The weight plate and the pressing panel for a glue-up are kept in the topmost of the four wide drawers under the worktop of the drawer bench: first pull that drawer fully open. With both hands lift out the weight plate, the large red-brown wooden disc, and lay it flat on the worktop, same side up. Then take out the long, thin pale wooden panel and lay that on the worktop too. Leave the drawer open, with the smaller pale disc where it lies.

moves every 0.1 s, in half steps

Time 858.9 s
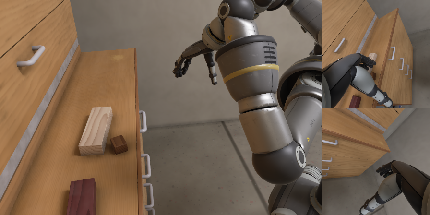C532 R565590510500600500423500564080t513490603i518589604m503590605r489590602l476588586e634557557 L519578413500600500577500436081t513510603i518411604m503410605r489410602l476412586e551594349

hold
R491506500499498503500t500501500i500499500m500499500r500499500l500499500
R475514499499492507500r500499500l500499500 L500500500
R455524500499486512500i500498501m501500500r500497500l500498501
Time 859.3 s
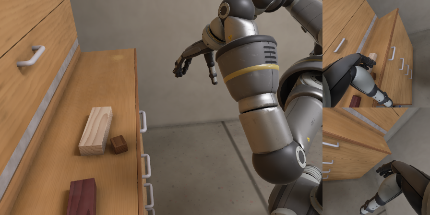C532 R561592510496600499421497561080t513491603i518588604m503589605r489589602l476587586e633558557 L519578413500600500577500436081t513510603i518411604m503410605r489410602l476412586e551594349

R439534499498482514500t500503501i500498501m500499500r500499500l500501500
R427542496496480520500t500504501i500496501m500496500r500497500l500499501
R417546494495476522500t500504501m500495500r500496500l500498501
R410548494495474525500t500505500i500496500m500495500r500495500
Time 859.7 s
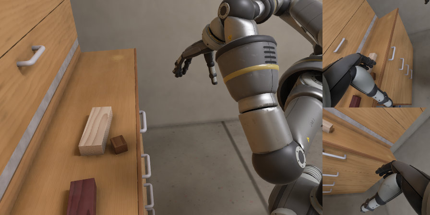C532 R544601509482598495413487547077t513495604i518584606m504585605r490585602l476585587e627568559 L519578413500600500577500436081t513510603i518411604m503410605r489410602l476412586e551594349

R409550492495474525500t500504500i500497500m500495500r500495500l500498501
R411550486495474525500t500505500i500496500m500495500r500495500l500497502
R411550484495474525500t500504500i500496500m500495500r500495500l500495503
R412552481494474528500t500505500i500496500m500495500r500495500l501494503
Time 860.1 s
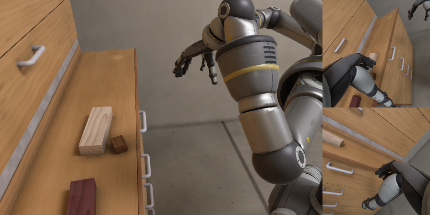C532 R526610506469594487409474532067t513500604i518579606m504580605r490579602l476582589e619582559 L519578413500600500577500436081t513510603i518411604m503410605r489410602l476412586e551594349

R413554478494476528500t500505500i500496500m500495500r500496500l500497501e465566488
R416556475495476527500t500506500i500496500m500495500r500495500l500497501
R419558471496476529500t500505500i500496500m500495500r500495500l500495501
R422562465497476530500t500505500i500496500m500495500r500495500l500495501
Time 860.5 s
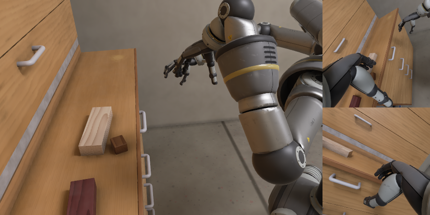C532 R505624500452584475412454514055t513506604i518574606m504573605r490573602l477573592e611597556 L519578413500600500577500436081t513510603i518411604m503410605r489410602l476412586e551594349

R427566461497478530500t500505500i500496500m500495500r500495500l500496500
R435568454500480531500t500505500i500496500m500495500r500495500l499499499
R441568449501480533500i500496500m500496500l499501499e475640432
R450568449502484530500i500496500l499502498e488658412
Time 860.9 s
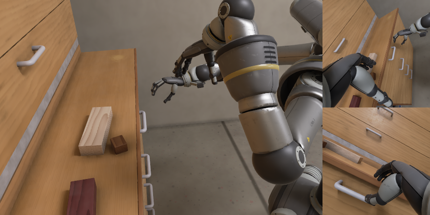C532 R490639489438571467424435501044t513511604i518569606m504568605r490568602l477568593e604621544 L519578413500600500577500436081t513510603i518411604m503410605r489410602l476412586e551594349

R461566457504488527500t500505500i500498500l499501498e496636406
R473552464504492522500t501514498i500493499m500496499e498592420
R484538472502496517500t500502500i500499500m500499500l500504499e498556443
R491524482501498511500t500496500l501500500e498530465
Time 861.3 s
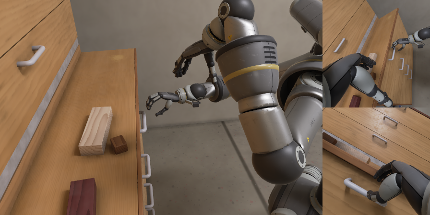C532 R485649481430563465435424495034t513519604i517565605m504565605r490567602l477571592e603642528 L519578413500600500577500436081t513510603i518411604m503410605r489410602l476412586e551594349

Rt499492501l500499500e499512485
hold
R500500500
hold
